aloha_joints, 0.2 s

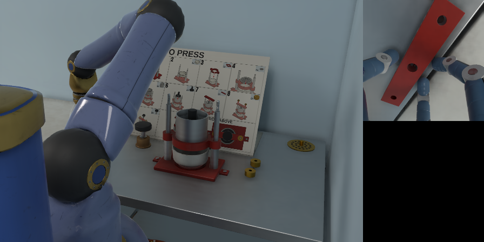R joints -157 -54 -118 102 -55 61 -19, 504 159 15, 0 -1 -100, 18 98 -1, 42, tips 0 -45 147, 18 11 147, -18 10 146. Torso joints 542. Base. Camera -443 -235 510, 92 13 -37, 15 -99 3
[-2.745, -0.941, -2.056, 1.775, -0.965, 1.065, -0.330, 0.30, 0.000, -0.045, 0.147, 0.018, 0.011, 0.147, -0.018, 0.010, 0.146, 0.542, 0.000, 0.000, 0.000]

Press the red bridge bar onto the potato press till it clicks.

[-2.745, -0.941, -2.056, 1.774, -0.965, 1.064, -0.330, 0.28, 0.000, -0.035, 0.147, 0.018, 0.011, 0.147, -0.018, 0.010, 0.146, 0.542, 0.000, 0.000, 0.000]
